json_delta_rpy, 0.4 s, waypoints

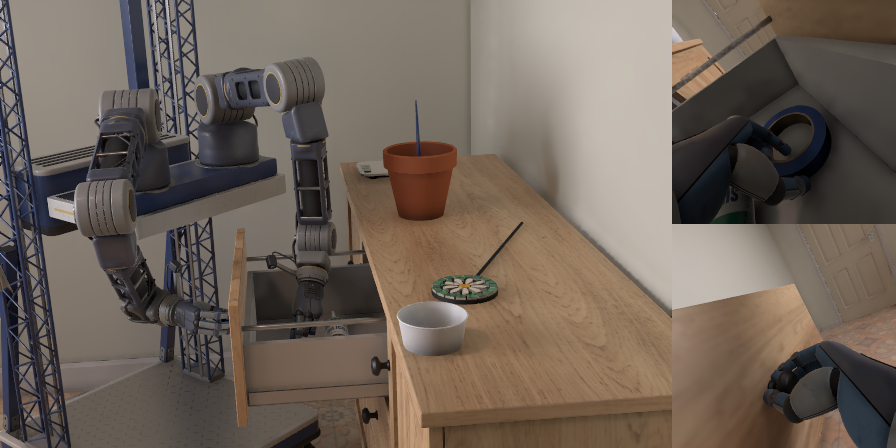R 523 -179 663, 70 70 -14, 71 -70 9, 8, tips 13 28 103, 18 49 103, 3 49 104, -10 47 102. L 609 -91 604, -17 -25 -95, -77 63 -3, 20, tips 12 -16 104, 13 -60 105, 6 -37 56, -9 -34 51. Camera 1846 -1335 1369, -64 71 -29, 75 66 -4

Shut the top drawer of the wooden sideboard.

{"right": {"position": {"x": -2.6, "y": -7.2, "z": -2.8}, "rotation": {"roll": 0.0, "pitch": 0.3, "yaw": -0.4}, "grip": 0.00, "thumb": {"thumb_x": 4.4, "thumb_y": 34.4, "thumb_z": -19.6}, "index": {"index_x": -1.3, "index_y": -17.9, "index_z": -8.1}, "middle": {"middle_x": 1.3, "middle_y": -10.6, "middle_z": -5.3}, "ring": {"ring_x": 0.0, "ring_y": -0.1, "ring_z": -0.1}}, "left": {"position": {"x": -0.5, "y": -0.5, "z": 45.9}, "grip": 0.24, "thumb": {"thumb_x": 0.1, "thumb_y": -1.0, "thumb_z": 1.0}, "index": {"index_x": -0.2, "index_y": -0.7, "index_z": 0.3}, "middle": {"middle_x": 0.0, "middle_y": 0.2, "middle_z": 5.9}, "ring": {"ring_x": 0.3, "ring_y": 0.6, "ring_z": 4.5}}}
